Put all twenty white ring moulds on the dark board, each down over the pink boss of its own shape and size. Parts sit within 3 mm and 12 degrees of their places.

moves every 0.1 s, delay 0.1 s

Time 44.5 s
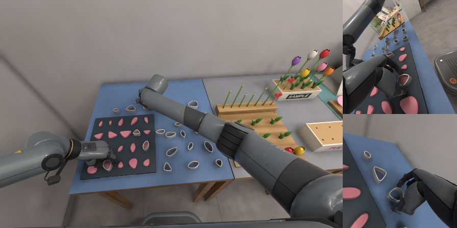C551 R468649385499600499445500584030t517514623i526578625m506544575r487540566e544593301 L436646304499600498409498459017t517476624i526430624m506456568r487458560e371551235 E498552

Lt500501500i500501500
Ri500495500 Li500499500
Rt500504500i500495500 Lt500502500i500498500
Rt500503500i500495500 Lt500502500i500497500
Rt500499500i500499500 Lt500502500
Rt501503499i500497499m500500499r500500499 Lt500503500i500499500m500500503r500501502
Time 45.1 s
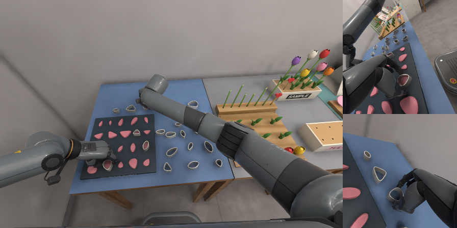C551 R468649385499600499445500584021t517520624i526572625m506544575r487540566e544593301 L436646304499600498409498459021t516479624i526427625m506456568r487458560e371551235 E498552

Rt501506499i500495499m500500497r500500497 Lm500500505r500501504
R500497499 L501498500m500500505r500501505
R500492499t500507499i499494499m500500497r500500497 L501494500m500500504
R500486500m500500497r500500497 L501488500
R500478500m500500497e506494506 L501481500r500500501
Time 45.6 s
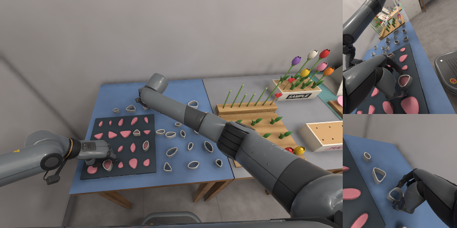C551 R468647385499600499446500584020t517521623i526571625m506544571r487540563e544593301 L436644304499600498409498459023t516481624i526427625m506456574r487459566e371550235 E498552

R500478494500499500500m500500497r500500497e511496504 L500481503500498500500m500500501
R499484484500496500500 L499487510500494500500
R498490471500491500500t502506500m500500497r500501498e521507497 L498493517500489499500
R496493458500488500500e527510494 L496495526500485499500
R495495449499486500500e527511491 L495496531500483500500
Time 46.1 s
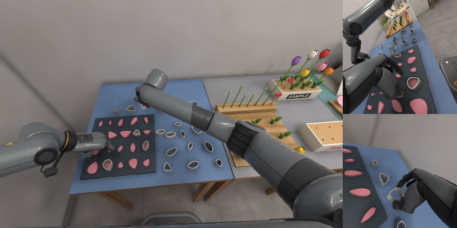C551 R467637374499600500437500577020t517521624i526571625m506544566r487541559e554594301 L435637311500600498416499446023t516481624i526427625m506456575r487459566e371545237 E498552

R495496446499485500500t501506499m500501499r500501499 L496497533500482501500
R496497448499485500500 L496497533501481500500
R496498447499484500500 L496498532501481500500
R495499447499484500500 L496499532500481500500
R495500447499485500500 L496499533500482500500
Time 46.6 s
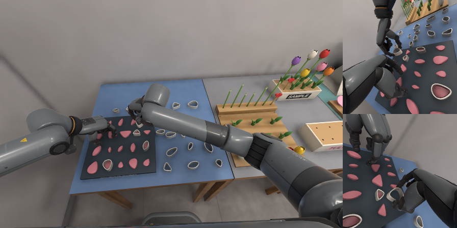C551 R464636346499600500418500557020t517521624i526571625m506545565r487542558e565600295 L433636329500600498439498421023t516481624i526427625m506456575r487459566e372564239 E498552

R495501448499485500500 L496500532501482501500
R496502448499485500500 L496500532501482501500
R496503447499485500500 L496501532500481500500
R496504447499485500500 L496501533500481500500
R496505455499487500500 L496502533501482500500
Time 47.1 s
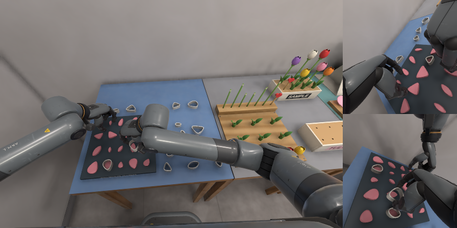C551 R462637317500600499405500532020t517521623i526571625m506545565r487542558e571604289 L430636347500600497470498405023t516481624i526427625m506456575r487459566e378581247 E498552

R497506468500491500500 L496502533501482500500
R498506482500494500500 L496503532501482501500
R499505493 L496503532500482501500
R500503499 L496504532500482500500
R500502501 L496505533501481500500
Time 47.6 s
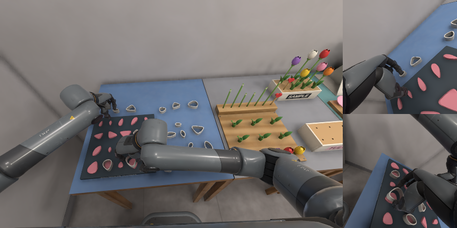C551 R461640308500600499403500523020t517521623i526571625m506545565r487542558e572605287 L428638364500600498503498400023t516481624i526427625m506456575r487459566e387592260 E498552

R500501500 L497506528501484500500
L498506520501489501500
L499506511500494501500
R500500500 L499504504
L499502500
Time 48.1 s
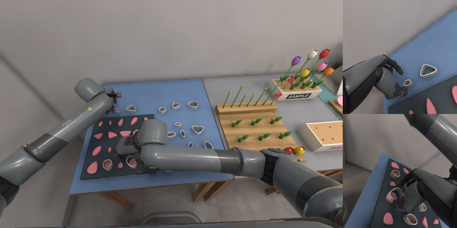C551 R461640308500600499403500523020t517521623i526571625m506545565r487542558e572605287 L427641374500600498521498402023t516481624i526427625m506456575r487459566e394595268 E498552

L500502499
hold
L500500500
hold
hold
R501506500 Lt500494500i499504500
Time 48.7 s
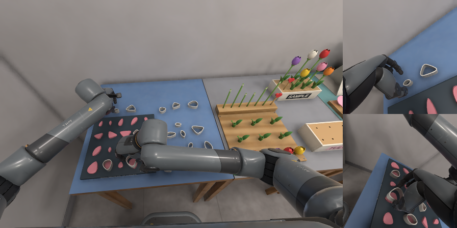C551 R461640308500600499403500523020t517521623i526571625m506545565r487542558e572605287 L427642374500600499521499402023t516481624i526427625m506456575r487459566e394596268 E498552

R501511501499501499500
R501512501 Lt500494500i499504500
R500509500 L500501500t500499500i500501500
R500506500 L500507500501499500500t501495499i500505499m500500498r500500499
R500504500 L501514501t500499500i500501500m500499500r500500501
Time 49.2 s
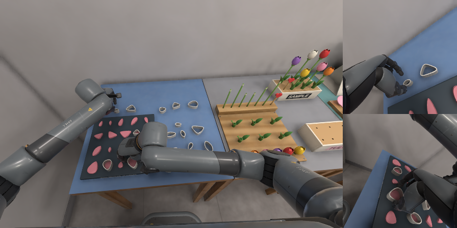C551 R461645309500600498403501524020t517521623i526571625m506545565r487542558e572606286 L427643374500600499521499402014t517475624i525432625m506456575r487459566e394596268 E498552

L501516501t500497499i500502500m500500499r500501500
L501515500t501495499i500504499m500500498r500500498
L500511500t500499500i500501500m500500501r500500501
L500506500t500502501i500499501r500500501
L500502500m500500502
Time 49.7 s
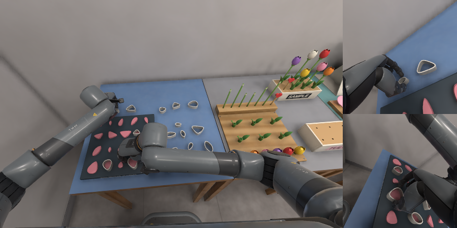C551 R461646309500600498403501524020t517521623i526571625m506545565r487542558e572606286 L427649374500600499522499402009t517471623i525435624m506456574r487460566e396598267 E498552

hold
Lt500501500
hold
Rt501504499i500495499 Lt500496500i500504500
Rt500501500i500498500 Lt500494500i499507500
Rt500499500i500501500
